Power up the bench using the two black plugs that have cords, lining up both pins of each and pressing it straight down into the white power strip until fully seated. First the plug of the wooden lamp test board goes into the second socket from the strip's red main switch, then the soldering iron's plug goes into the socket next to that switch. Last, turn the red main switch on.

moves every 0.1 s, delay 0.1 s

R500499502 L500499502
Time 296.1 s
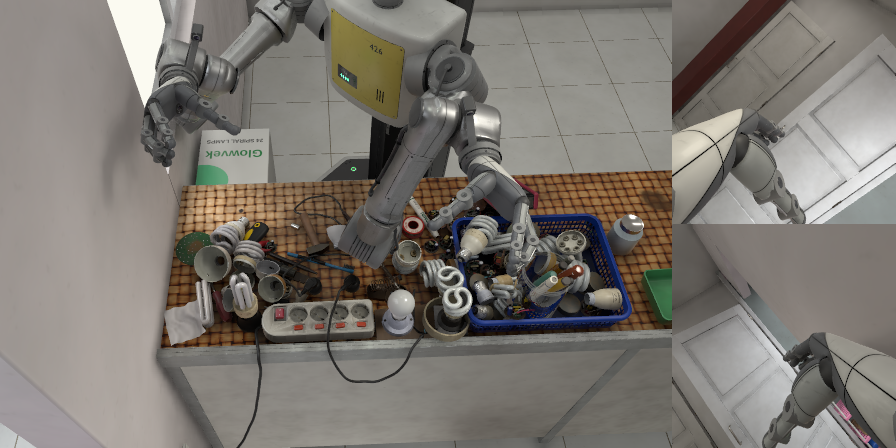C554 R444664410570504428433468433104t509490633i525612635m507613635r489613631e410743511 L543671366443506418418506558104t509510633i525388635m506387635r489387631e512747420

R500498502 L500497502
R500495502e500497500 L500495502e499499501
R500492502e500493500 L500491502e500496502
R500488502e500490501 L500488502e500492502
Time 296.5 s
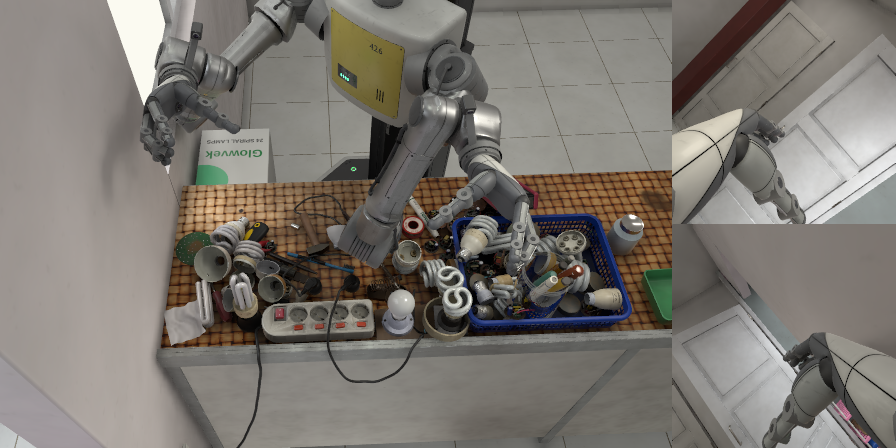C554 R444662410570504428433468433104t509490633i525612635m507613635r489613631e410742511 L543670366443506418418505558104t509510633i525388635m506387635r489387631e512746420

R500485502e500486501 L500484502e499489502
R500482502e500483500 L500481502e499485502
R500478502e500480500 L500478502e499481501
R500475502e500477499 L500475502e499479500
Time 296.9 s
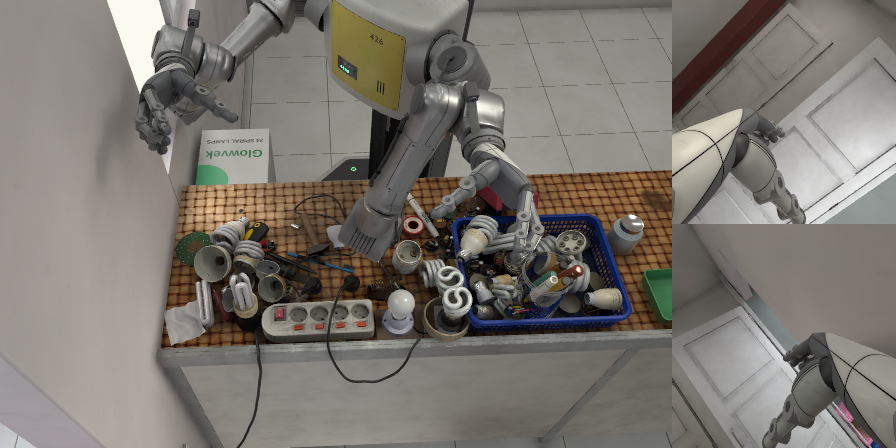C554 R444655410570504428433468433104t509490633i525612635m507613635r489613631e410734511 L543662367443506418418505558104t509510633i525388635m506387635r489387631e512738420

R500473501e499475499 L500473501e499477500
R500475502e500477500 L500475502e499479501
R500475502e500477500 L500475502e499479501
R500476502e500478500 L500476502e500480501
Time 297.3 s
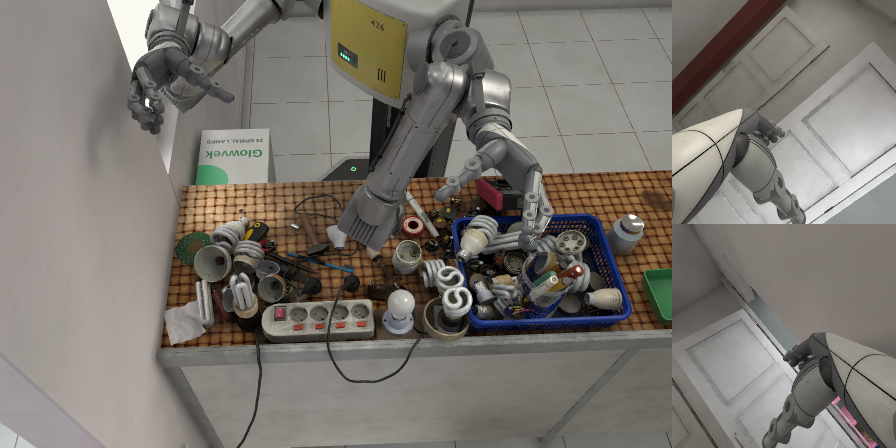C554 R444644410570504428433468433104t509490633i525612635m507613635r489613631e410724511 L543652366443506418418505558104t509510633i525388635m506387635r489387631e512727420

R500477502e500479500 L500477502e500481501
R500478502e500480500 L501478502e499482501
R500479502e500480500 L500479502e499483502
R500478502e500480501 L500478502e499482502
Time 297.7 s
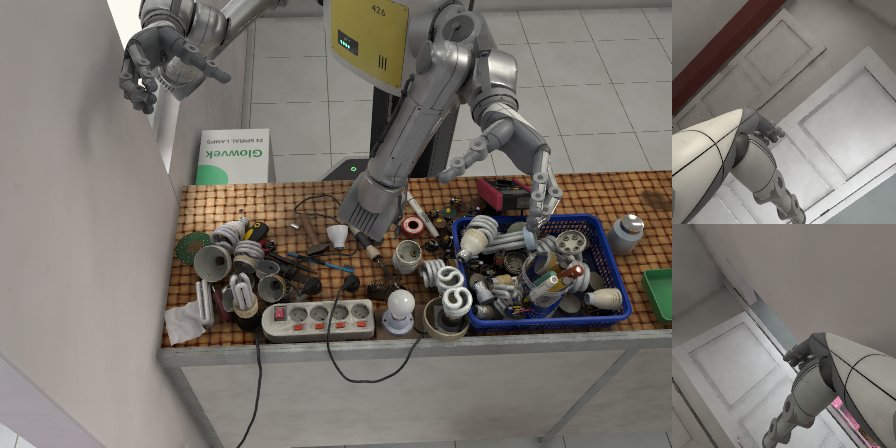C554 R444635409570504428433468433104t509490633i525612635m507613635r489613631e410715511 L543642366443506418418505558104t509510633i525388635m506387635r489387631e512718420

R500477502e500479500 L500477502e499481502
R501477502e500479500 L500477502e499481501
R501479502e500480500 L500478502e500483501
R500480502e500481501 L500479502e500483502
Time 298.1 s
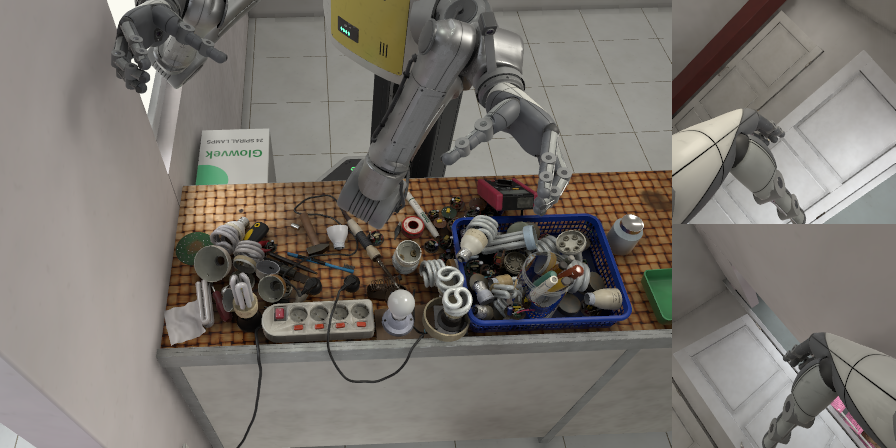C554 R444626410570504428433468433104t509490633i525612635m507613635r489613631e410706511 L543633366443506418418505558104t509510633i525388635m506387635r489387631e512709420

R500478502e500479501 L500477502e499481502
R500478502e500479501 L500478502e499482502
R500477502e500478500 L500477502e499481501
R500478502e500479500 L500477502e499481501
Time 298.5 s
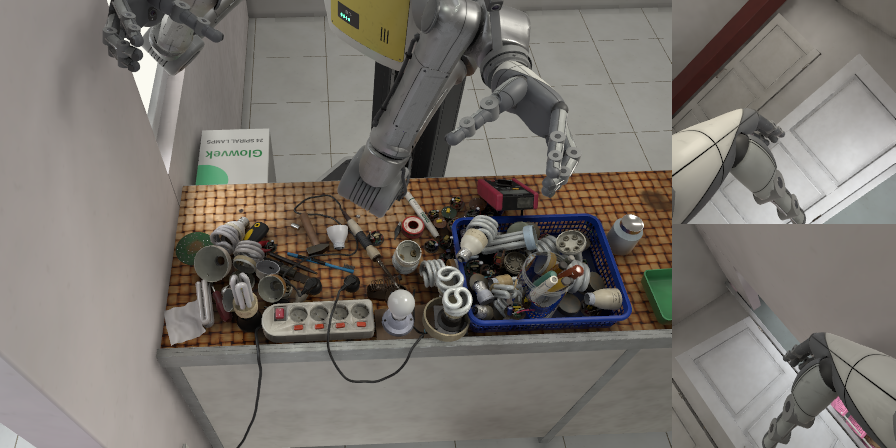C554 R444617409570504428433468433104t509490633i525612635m507613635r489613631e410696511 L543624366443506418418505558104t509510633i525388635m506387635r489387631e512700420

R500478502e500480500 L500478502e499482501
R500481502e500482501 L500481502e500485502
R500479502e500481500 L500479502e500483502
R500478502e500480501 L500478502e499482502
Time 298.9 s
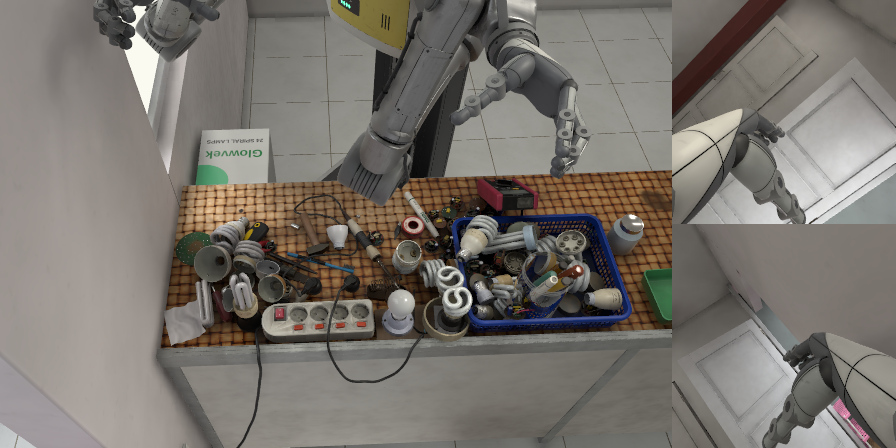C554 R444608409570504428433468433104t509490633i525612635m507613635r489613631e410688511 L543616366443506418418505558104t509510633i525388635m506387635r489387631e512692420

R500477503e500479500 L501477502e499481502
R500478503e500479501 L501477502e499481502
R500476502e500477500 L500475502e499479501
R500477502e500479500 L500477503e499482502
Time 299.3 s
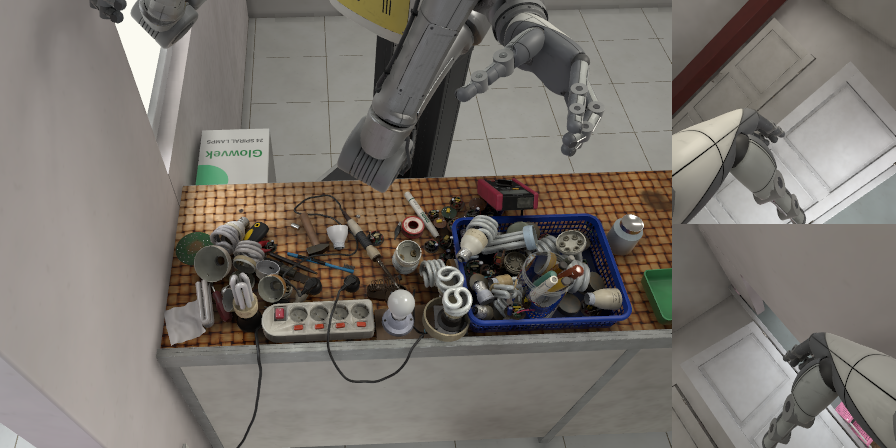C554 R444599409570504428433468433104t509490633i525612635m507613635r489613631e410679511 L543606366443506418418505558104t509510633i525388635m506387635r489387631e512682420

R500477502e500479500 L500477503e500482502
R500477502e500478501 L500477502e499481502
R500476502e499477500 L500475502e499480501
R500478502e499479500 L500478502e499482502
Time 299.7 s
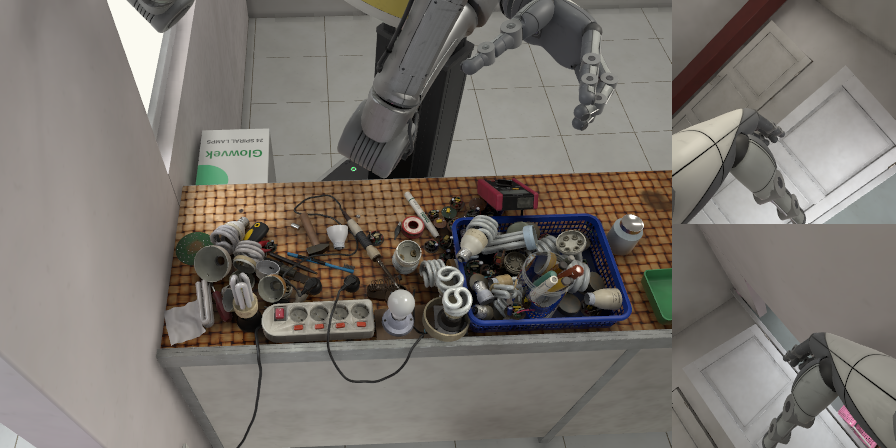C554 R444589409570504428433468433104t509490633i525612635m507613635r489613631e410669511 L543597366443506418418505558104t509510633i525388635m506387635r489387631e512672420

R500479502e500480500 L500478502e499483502
R500478502e500479500 L500478502e499482502
R500477503e500479500 L500477502e499482501
R500479503e500480500 L500479503e499483502
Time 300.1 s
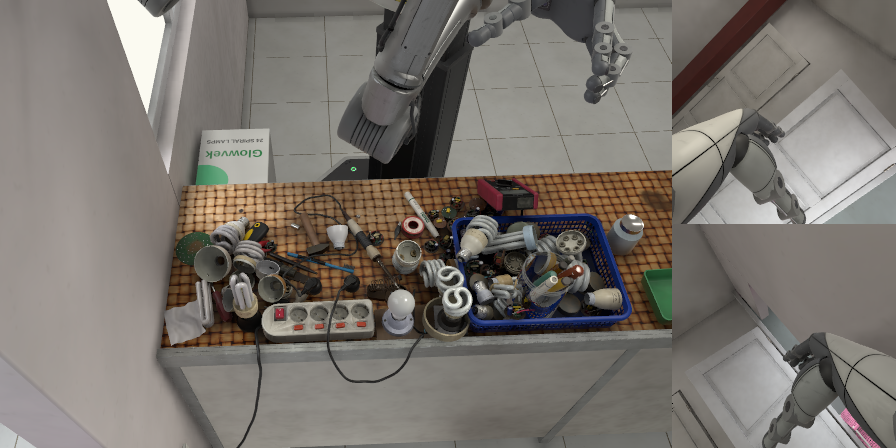C554 R444580409570504428433468433104t509490633i525612635m507613635r489613631e410660511 L543588366443506418418505558104t509510633i525388635m506387635r489387631e512664420

R500482503e500483501 L500481503e500486503
R500486502e500486502 L500485502e500490504
R500489502e500490501 L500489502e499494504
R500493502e500494501 L500493502
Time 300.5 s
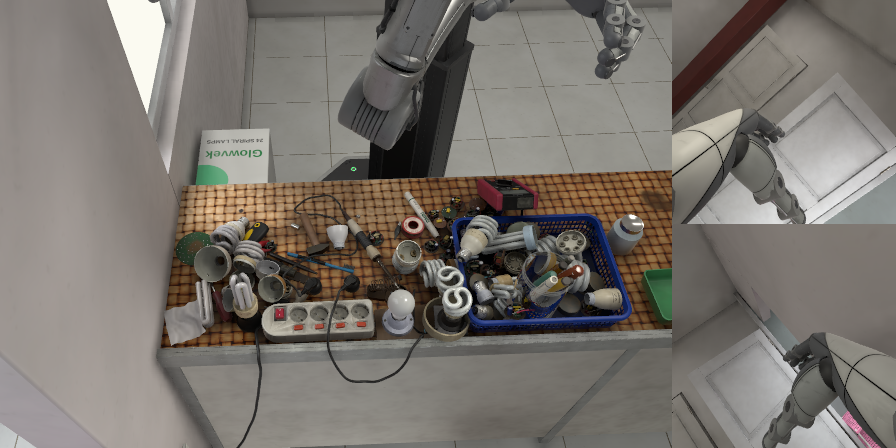C554 R444574410570504428433468433104t509490633i525612635m507613635r489613631e410654511 L543582366443506418418505558104t509510633i525388635m506387635r489387631e512658420

hold
hold
R500499502
Li499500500m500502500
Li497500500m499521498r499511501
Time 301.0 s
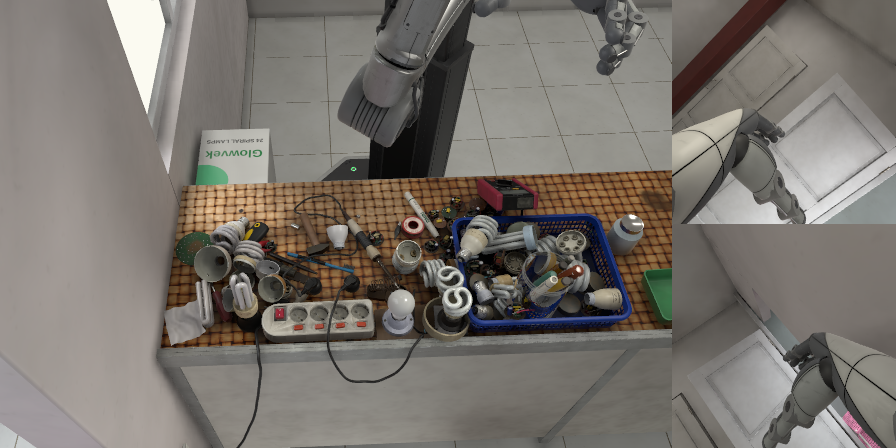C554 R444574409570504428433468433104t509490633i525612635m507613635r489613631e410653511 L543582366443506418418505558104t509510633i525388635m506388635r489387631e512657421

Li494500500m498547484r499545493
Li493500500m500557458r500563468
Lm501539455r501551444
Lm502516469r502522451
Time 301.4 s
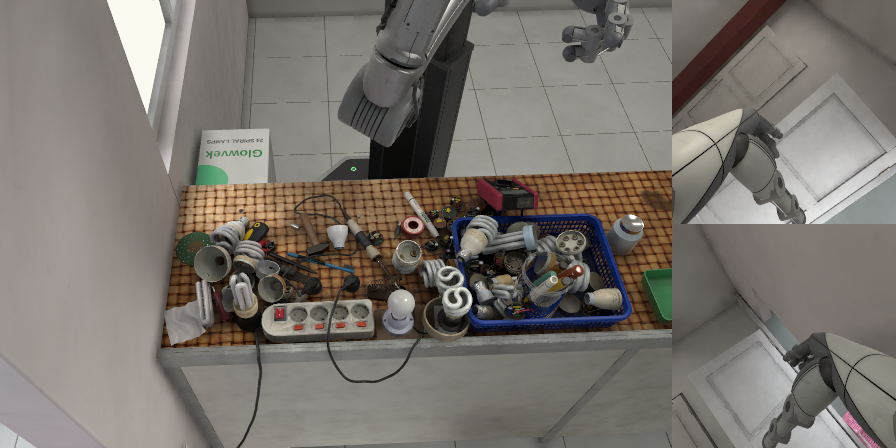C554 R444574409570504428433468433104t509490633i525612635m507613635r489613631e410653511 L543581366443506418418505558078t509510633i518388634m505446605r487446610e512657421

hold
Lm500501493r500500492
Lt500498501i499501500m500500495r500500498
L500499503t501494501i500504501
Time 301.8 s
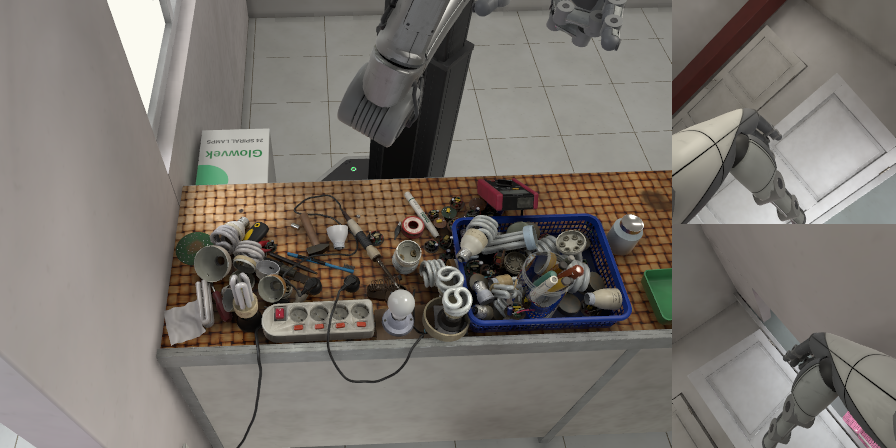C554 R444574409570504428433468433104t509490633i525612635m507613635r489613631e410653511 L543581366443506418418505558073t509510633i517389635m506453582r489457572e512657421

L500501503t502491500i500506500
Lt502490500i500507499
Lt501494499i500507499
Lt501495499i500507499
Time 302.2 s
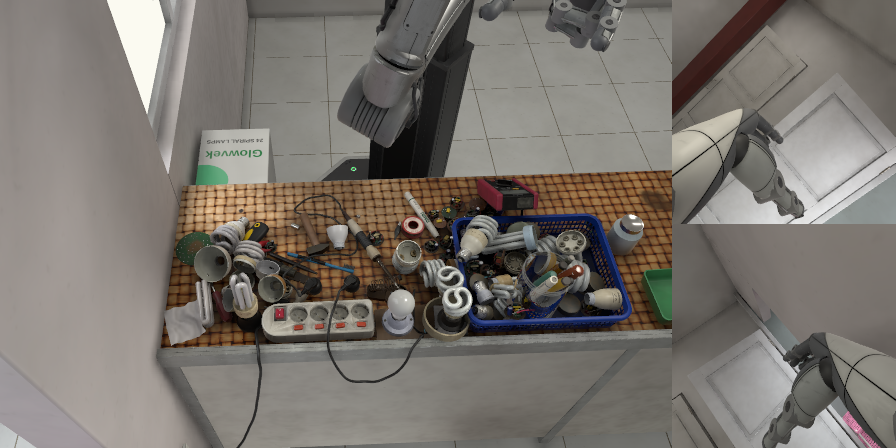C554 R444574409570504428433468433104t509490633i525612635m507613635r489613631e410653511 L543582366443506418418505558057t510499634i516400635m507453581r489457572e512658421

Lt501493500i500509500
Lt502491500i500510500
Lt502490500i500511500
L499498503t502489500i500510500
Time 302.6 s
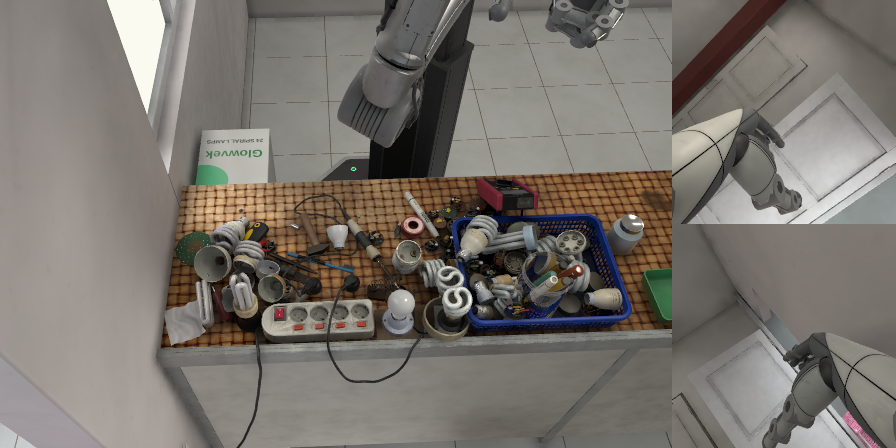C554 R444574409570504428433468433104t509490633i525612635m507613635r489613631e410653511 L543582366443506418418505558042t512490634i517411635m507453581r489457572e512658421

L500497504t502489500i500510500
L500497504t502491500i500511500
Lt501493500i500504500
Lt501493500i500504500
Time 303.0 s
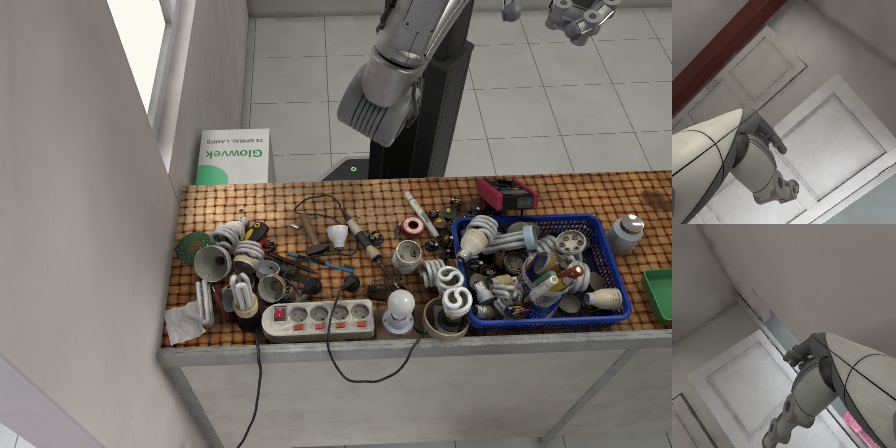C554 R444574409570504428433468433104t509490633i525612635m507613635r489613631e410653511 L543582367443506418418505558023t514478634i517424635m507453580r489457572e512657421

Lt500494499i501510498m500500499r500500499
Lt500502500i499500500m500499500r501500500
Lt500501501i499500501m500499500
L499500502t500498500i500501500m500500501
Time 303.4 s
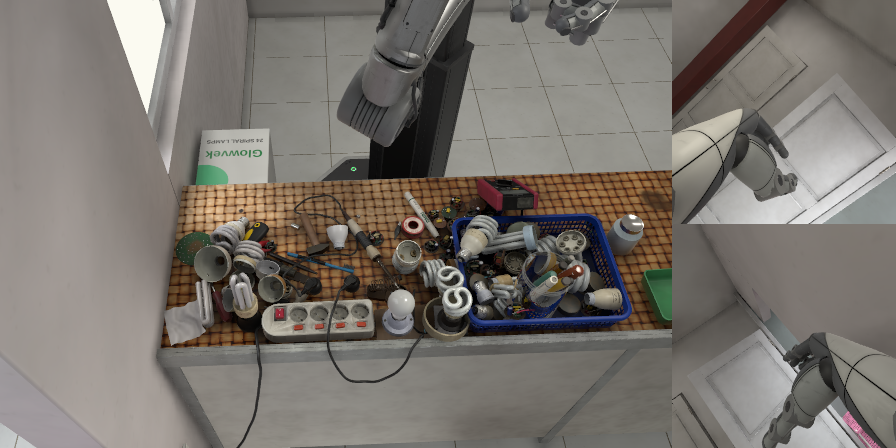C554 R444574409570504428433468433104t509490633i525612635m507613635r489613631e410653511 L543582367443506418418505558018t515474634i517428635m507453580r490457571e512657421

L494504500501501499500t502472492i504527491m500500498r499500498e502510503
L485511497503501497500t500499500i500499500m500501500r499500500e506518504
L476520493505501494500t499506502i499491502e509527507
L467531489507502492500i498485504m500500501e512535511
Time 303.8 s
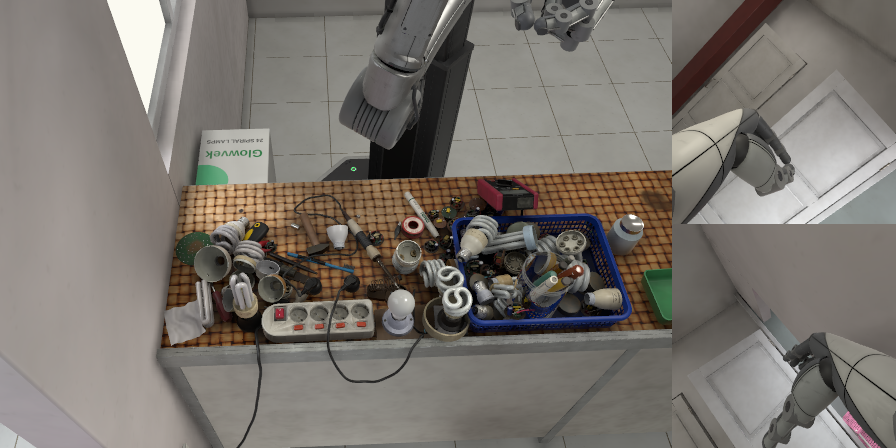C554 R444574410570504428433468433104t509490633i525612635m507613635r489613631e410653511 L539585366442510419419506558003t516463632i518436633m507453580r489457571e514664422

L460543487510503491500t499504501e517542515
L454558488512503490500e523548519
L451574490514503488500e527553524
L450590494516504487500e532555529
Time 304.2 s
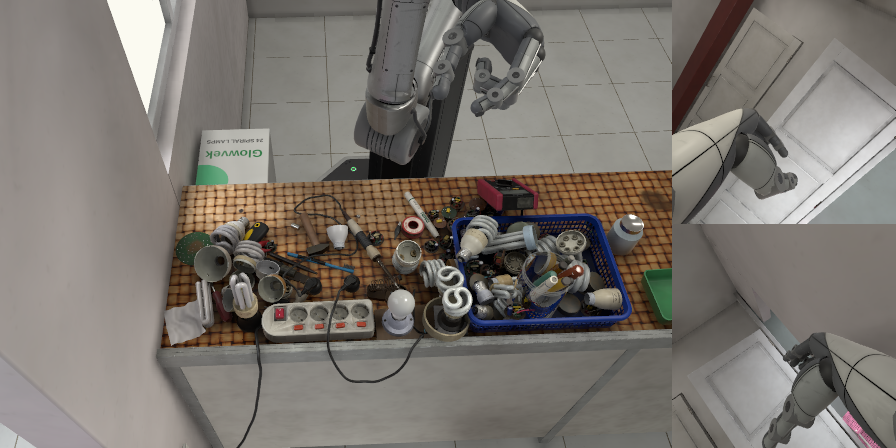C554 R444574409570504428433468433104t509490633i525612635m507613635r489613631e410653511 L521608360443530424422508562015t515471634i517427636m507453580r489457571e523683430

L453604501517503487500e536554535
L460617510519502486500e540552540
L467627521520502486500e542548545
L477632532520501486500e544543549
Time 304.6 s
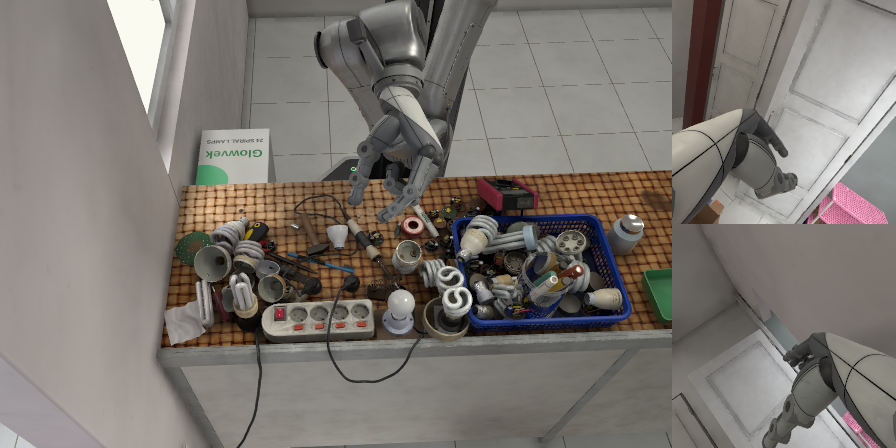C554 R444574409570504428433468433104t509490633i525612635m507613635r489613631e410653511 L502655361450559437425507566015t515471634i517427636m507453580r489457571e540705447

L487632544519501486500e544537551
L496629554519500487500e543531551
L505618560518500488500e539524549
L511604563516500489500e535517546
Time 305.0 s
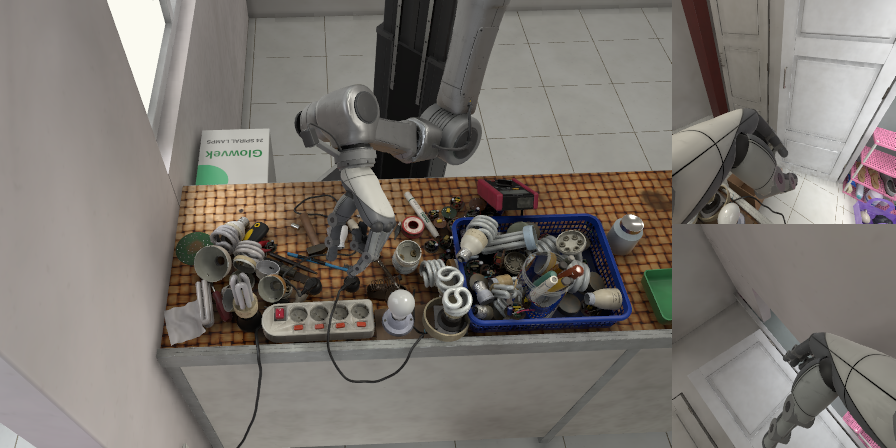C554 R444574410570504428433468433104t509490633i525612635m507613635r489613631e410653511 L498712381464582456426504567015t515471634i517427636m507453580r489457571e558719469

L515589562514500490500e531512542
L516572558512499492500e525507536
L515555549510499494500e519504528
L512538537508500495500e513502520
